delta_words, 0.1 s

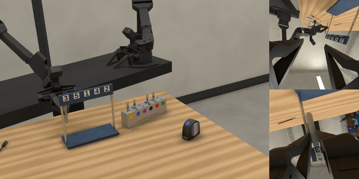R -276 524 1092, 43 36 -83, 88 3 47, 12. L -113 435 1325, -78 24 -58, 59 -1 -80, 50. Camera 647, -2 38 92, 100 5 0

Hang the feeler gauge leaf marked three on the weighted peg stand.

R left 1 near 3 tipnear 1 tipleft 2 close 10 L right 0 tipaway 0
